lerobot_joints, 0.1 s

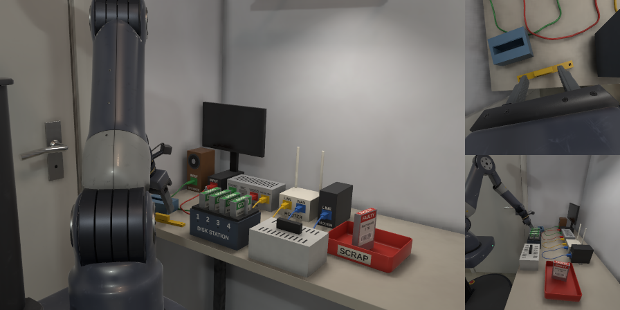R joints -44 38 97 -42 26 72, 471 301 50, 49 6 -87, 13 -99 0, 61. Torso joints 445. Camera -370 -500 460, 81 54 -23, 56 -83 3
{"j1.pos": -43.6, "j2.pos": 38.0, "j3.pos": 97.5, "j4.pos": -42.3, "j5.pos": 25.9, "j6.pos": 71.5, "grip.pos": 56, "t1.pos": 444.7}

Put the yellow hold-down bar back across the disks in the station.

{"j1.pos": -43.2, "j2.pos": 39.4, "j3.pos": 96.9, "j4.pos": -43.2, "j5.pos": 25.2, "j6.pos": 72.2, "grip.pos": 53, "t1.pos": 444.6}
